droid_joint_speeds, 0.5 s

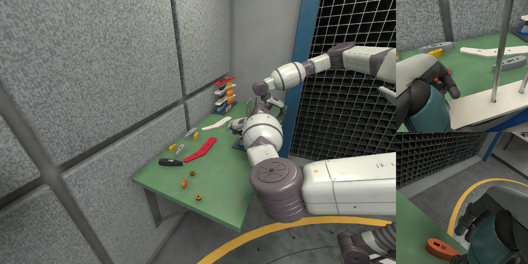R joints 121 85 -116 98 88 -107 -167, 436 -684 872, 1 -13 -99, -100 -3 0, 33, tips 21 31 153, 33 85 154, 9 84 154. L joints 94 1 -90 92 34 -60 94, 627 -399 882, -11 -43 -89, -97 25 0, 35, tips 24 -20 140, 24 -96 141, 8 -55 92. Torso joints 456. Base. Camera 587 525 1422, 28 -83 -49, -96 -28 -8

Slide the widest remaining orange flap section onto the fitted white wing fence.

[-0.09, -0.03, -0.02, -0.11, -0.02, 0.09, -0.08, 0.72, 0.000, 0.000, 0.000, 0.000, 0.000, 0.000, 0.000, 0.000, 0.000, 0.00, 0.00, 0.00, 0.00, 0.00, 0.00, 0.00, 0.71, 0.000, 0.000, 0.000, 0.000, 0.000, 0.000, 0.000, 0.000, 0.000, 0.000, 0.000, 0.000, 0.000]
